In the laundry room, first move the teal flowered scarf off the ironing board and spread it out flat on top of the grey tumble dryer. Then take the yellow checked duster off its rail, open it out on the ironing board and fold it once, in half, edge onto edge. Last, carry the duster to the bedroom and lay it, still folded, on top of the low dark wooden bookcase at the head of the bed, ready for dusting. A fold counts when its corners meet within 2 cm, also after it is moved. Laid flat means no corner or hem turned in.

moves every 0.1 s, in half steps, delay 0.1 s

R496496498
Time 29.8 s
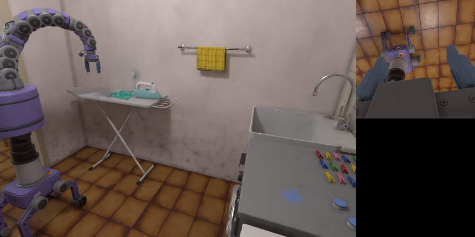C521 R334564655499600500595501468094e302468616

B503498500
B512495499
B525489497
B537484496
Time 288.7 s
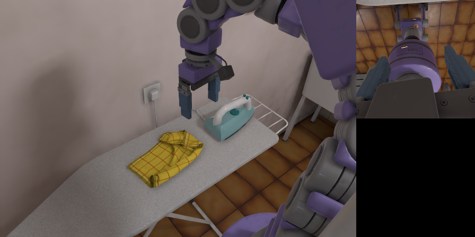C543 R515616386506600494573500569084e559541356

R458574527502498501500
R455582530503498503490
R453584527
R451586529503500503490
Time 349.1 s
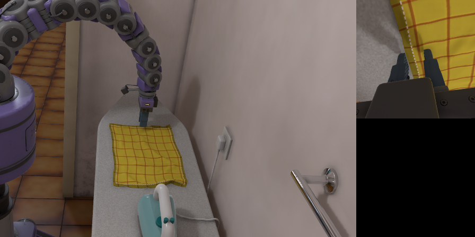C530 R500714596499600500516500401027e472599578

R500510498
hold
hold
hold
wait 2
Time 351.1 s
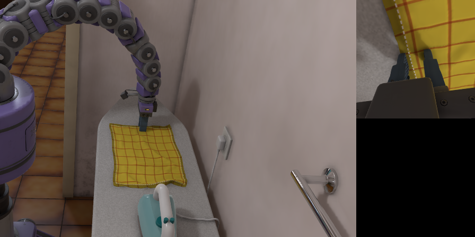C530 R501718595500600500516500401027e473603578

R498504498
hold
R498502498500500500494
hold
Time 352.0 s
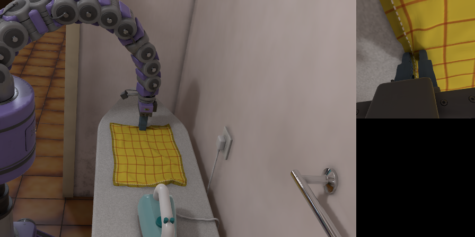C530 R501718596500600501517501401012e473603578

hold
R497502496498500500496
hold
R497504496
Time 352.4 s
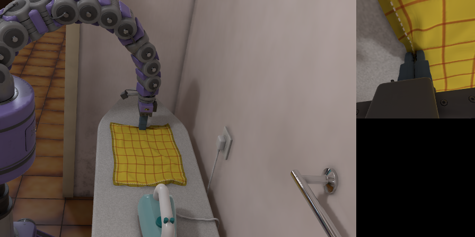C530 R501718596500600500517500401006e473603579

hold
R499502496500500500495
hold
R497504496
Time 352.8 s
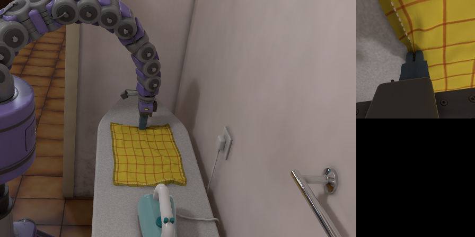C530 R501718596500600500517500401002e473603579

hold
R497502496
hold
hold
R497504496
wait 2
R499490490
R502478482
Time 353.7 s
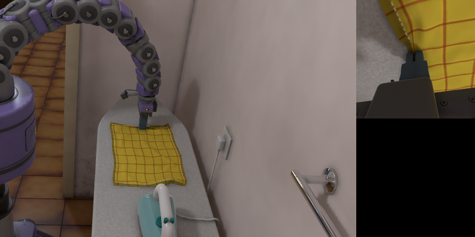C530 R501717596500600500517500401002e473603579

R504458467
R504440455
R506436441504500501500
R509444430506500501500
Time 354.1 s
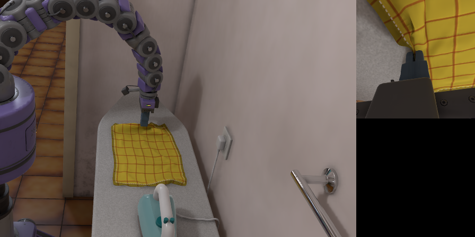C530 R502708588500600501517501401002e473596572

R512450424506500501500
R512458422508500503500
R511472418513500504500
R513482416515500504500
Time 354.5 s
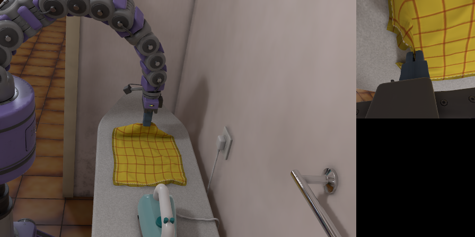C530 R505699572499600507517507402002e472588554

R513486416516500502500
R511492416516500502500
R508498414517500504500
R511504416519500504500
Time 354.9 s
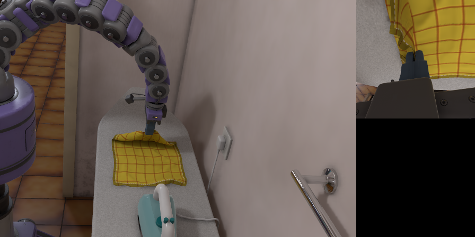C530 R508697554497598520516520403002e472589531

R513506416519500504500
R511512420519500504500e509538446
R512520422516500502500e522538451
R512530424514500502500e525548460
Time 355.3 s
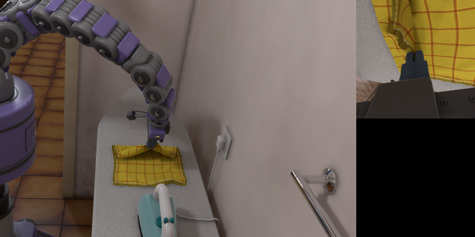C530 R511699536494594534515534407002e471597516

R510534428512500502500
R509540434512500500500
R507544447508500501500
R507542459506500501500
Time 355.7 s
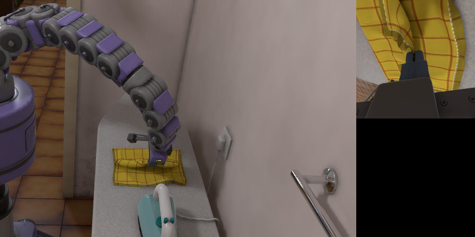C530 R513708521493590543515543411002e476608508

R504534471
R499524480502500500500
R497510492
hold
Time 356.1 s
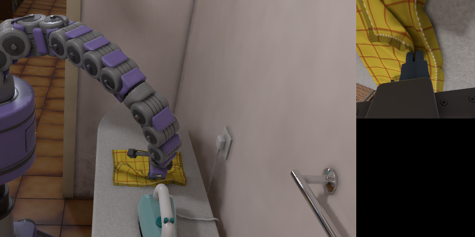C530 R514715515492589545515546412002e479618505

hold
hold
hold
hold
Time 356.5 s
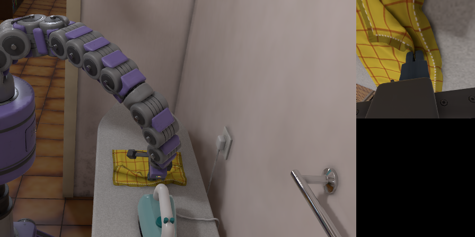C530 R514715515492589545515545412002e479619505

R496496503
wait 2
R498498502
hold
R498496502500500500510
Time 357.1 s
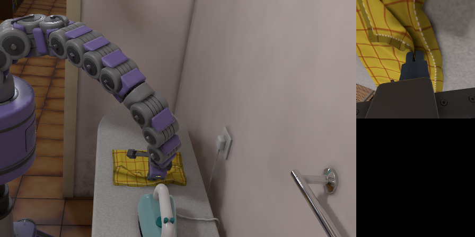C530 R514715515492589545515545412002e479618505

R498496500500500500508
hold
hold
R496498503500500500508
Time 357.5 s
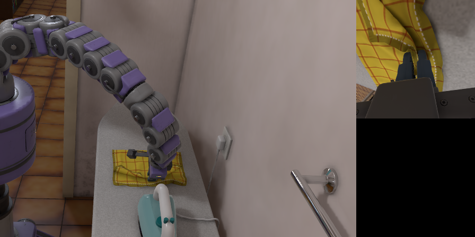C530 R514715515492589545515545412010e479619505

hold
R498496500
hold
hold
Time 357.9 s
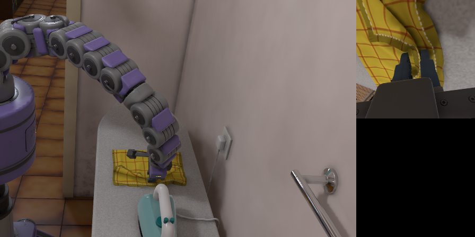C530 R514715515492589545515546412018e479619505

hold
R498496502
R498486502
R496472501
R496448501
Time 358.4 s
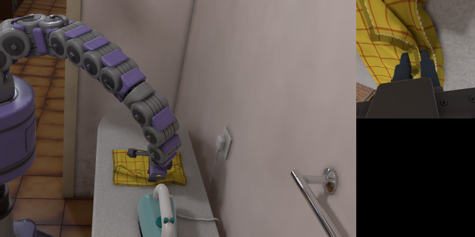C530 R514713515492589545515545412018e479618505

R494428503500500500508
R485418508496500499500
R473418512490498499514
R466424515488496500500
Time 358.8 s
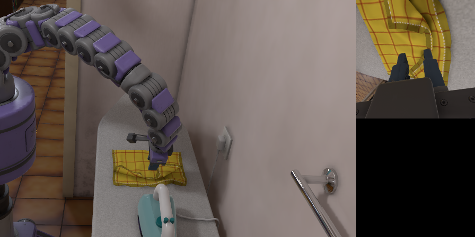C530 R512699516493590543515543411030e475606504

R462434515486496502500e466420488
R461438513486498500511
R454430516486496500500
R450422521484496500514
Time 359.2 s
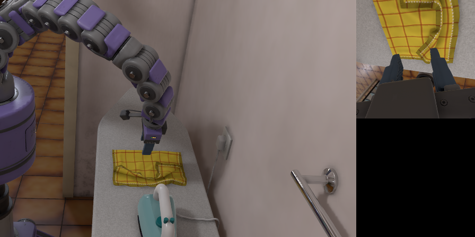C530 R505685520493594533518534408048e465588501

R445418524482496502500
R445416524482496502514
R447416523482496500500
R447416523482496500514
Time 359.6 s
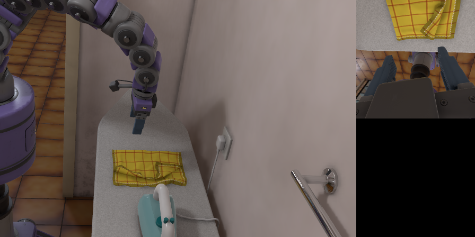C530 R493667524492598519521521405071e455569504

R445418524482496500500
R449416523482496500512
R451422523482496502500
R457430522486496502503
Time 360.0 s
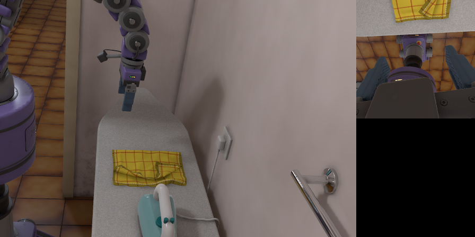C530 R483650529493600505524507403091e442552514

R468450516490496501500
R479466509494498503500
R491484505496500503500
hold
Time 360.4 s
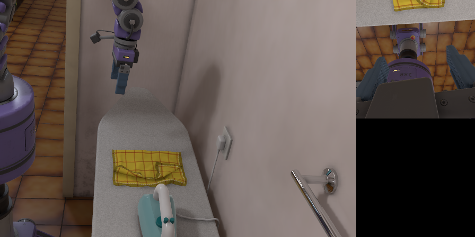C530 R477640531492600498526500403094e434544521

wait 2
R498498498
hold
R497498496
hold
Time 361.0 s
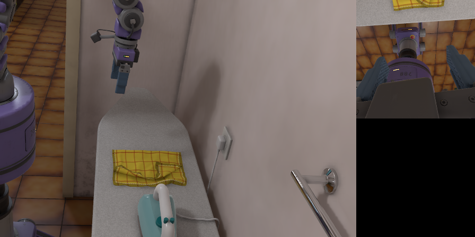C530 R477641531492600497526500403094e434543522

hold
hold
R505508503502496500496
R515522504502494498483
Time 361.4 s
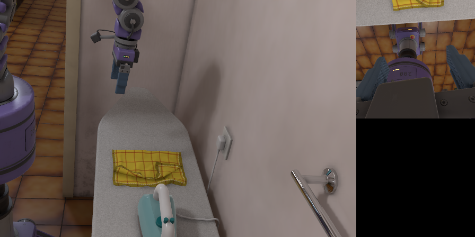C530 R477641531492600497526500404094e434543522

R529544508500488498500
R540564513499482496479
R549578518501478496500
R553586519501476496477
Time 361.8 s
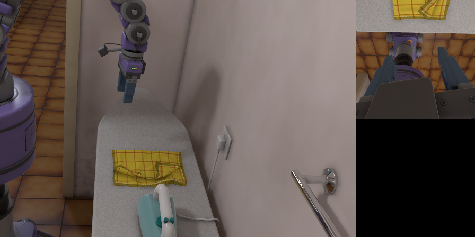C530 R484652533493600497536500407064e442549524

R555586519501476494500
R555588519501476494478
R555586519503476494500
R553590519501474496478
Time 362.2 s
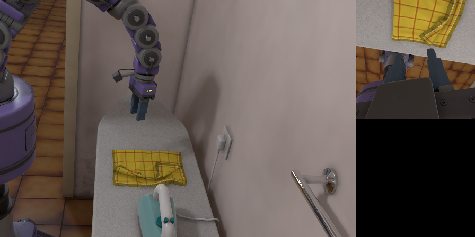C530 R497672537496600497552500415032e457563528

R555588519501474494500
R555588519501476494479
R547584516501478494500
R540580515501480494500
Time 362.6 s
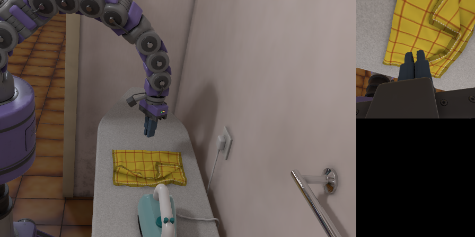C530 R509691541499600498567499426001e470580533

R528570510501486496500
R513562506
R502560502
R500558500
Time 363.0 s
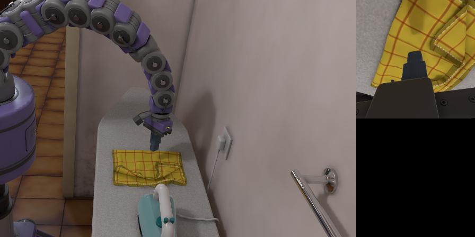C530 R514707543501600498573498431000e478594537

R498548498
R498532500
R500512500
hold
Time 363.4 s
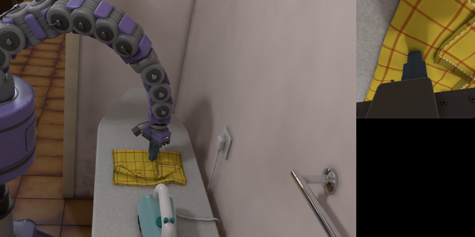C530 R514717543501600499573498431000e480602538

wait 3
R498498498
hold
hold
R498498500
R500500498500500500513
R505498493
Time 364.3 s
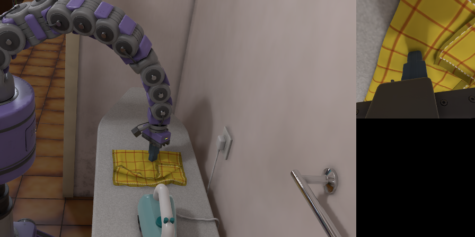C530 R514717543501600499573498431000e481603538

R509498489500500498527
R511498488
R509500489500500500524
R509500489
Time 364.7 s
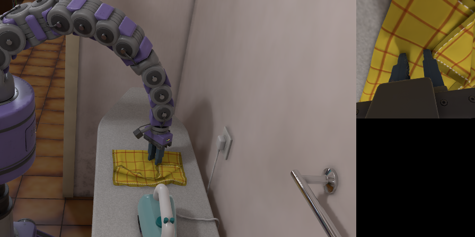C530 R516717541502600498573497431030e481604537

R507502489500500500519
R507502489
R507500489500500500519
R508500487
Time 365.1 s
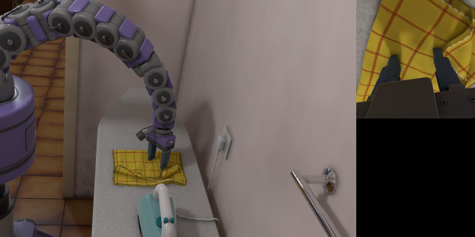C530 R519717539502600499573498431057e482605536

R508500487500500500519
R509500489
R511500488500500500518
R511498488
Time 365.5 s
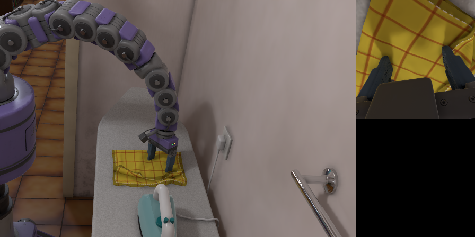C530 R521717537501600499573499431085e483606536

R507498491
hold
hold
hold
R509498489
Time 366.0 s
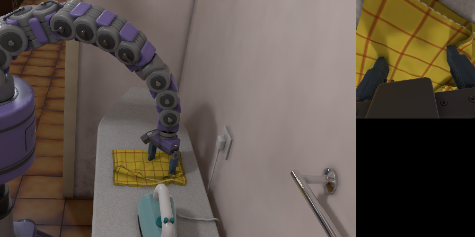C530 R522717535501600499573499431094e484607535

R519496479
R530496468
R537496461
R543496458
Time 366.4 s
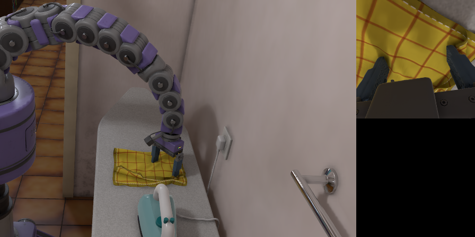C530 R526717531501600499573499431094e485609534

R545492458
R535478463
R519458475500500498490
R491440493500508498490
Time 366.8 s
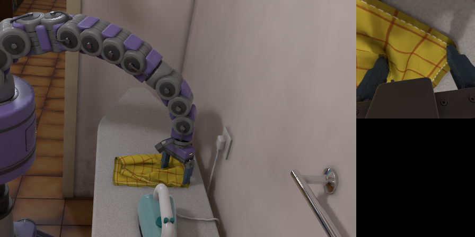C530 R535716523501600499573499431094e489614532

R455442510500516500468
R425468524500522500500
R406492537500526500460
R399504544500528502467
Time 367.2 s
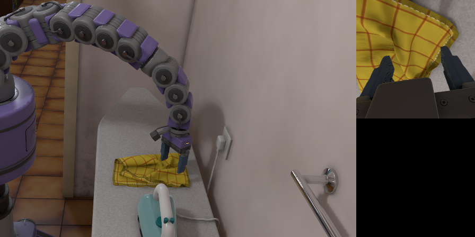C530 R528706524502600499565498424072e483601529

R399506544500528502460
R399506542502528502464
R400506540502528502460
R406510535502526502464
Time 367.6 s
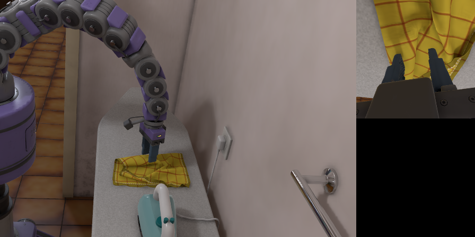C530 R507707534502600499548498413036e474593526

R417518529502524502500
R445532511502516502500
R474544489
R486538459
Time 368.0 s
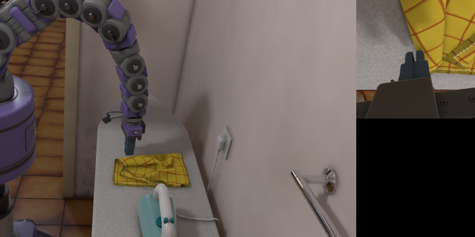C530 R491711539501600499534499406000e471591531

R489518433
R484504409
R482500396
R481500390
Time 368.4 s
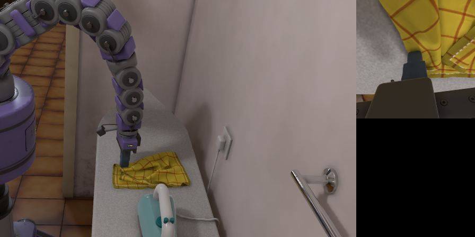C530 R489717526501600500533500406000e471596519

R481498392
R482488397
R482472410498500500510e459488423
R485440450498500500509e458460457
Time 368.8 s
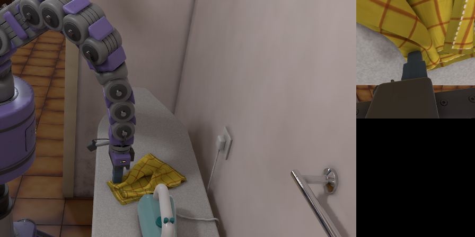C530 R485715501501600500533500406000e462595494

R489410493496502503518e459432497
R488398530e467422527
R489400550499502504526
R487402556499502504500
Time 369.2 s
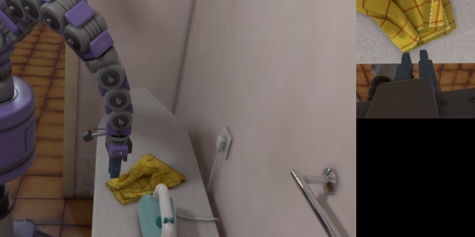C530 R483700499501600499532499405019e455583495

R489402556499504504522
R487404554499504504500
R489402554501504504519
R489402556501502504500
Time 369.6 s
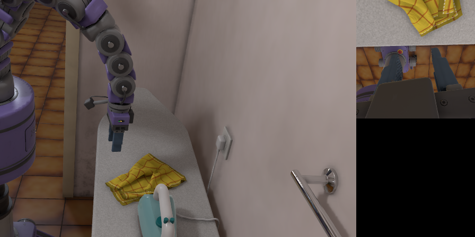C530 R480680510498600498530499405050e447567504

R489402554499502504520
R489402556499504504500
R487404556501504504518
R485410553501502506500
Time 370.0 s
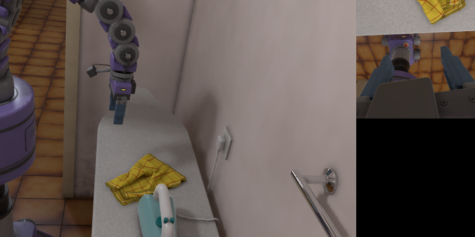C530 R479659521496600497528499404079e439554512

R490418546499502504507
R495440535e487476520
R493462523e493488509
R495480511e499494506
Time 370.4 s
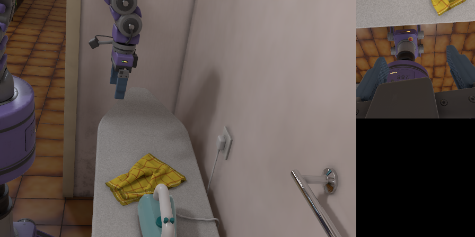C530 R476643530493600497527499404094e434546518

hold
hold
hold
R503508495502500500496
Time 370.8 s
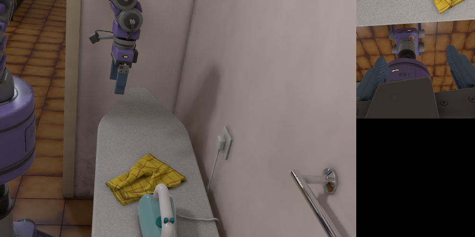C530 R476641531493600497527499404094e433545518

R509522489502496500483
R519544475502492500500
R527564464502490498475
R535578457502488498500
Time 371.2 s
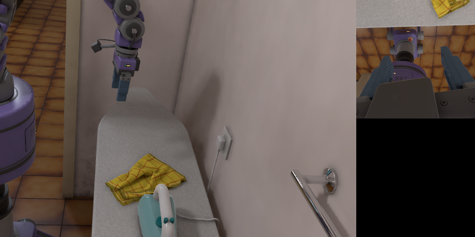C530 R479648528493600498531500405073e437549516

R536584455501486496477
R538588454503486495500
R538586452503486495478
R538588452501484496500
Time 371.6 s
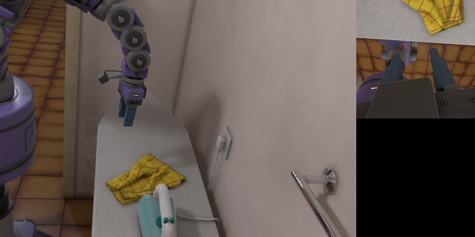C530 R487667518494600500540502408041e447561510

R538586454501484494477
R534588455501486496500
R536586457503486495479
R533584459501486496500
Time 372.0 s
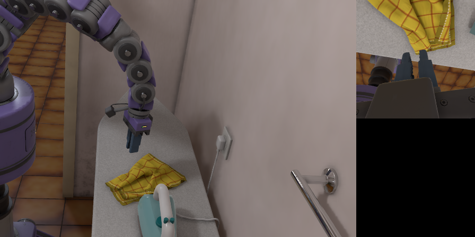C530 R496687508496600501550503413010e457577503

R528578466501488496500
R517570479499492496500
R511562488499496496500
R504560497
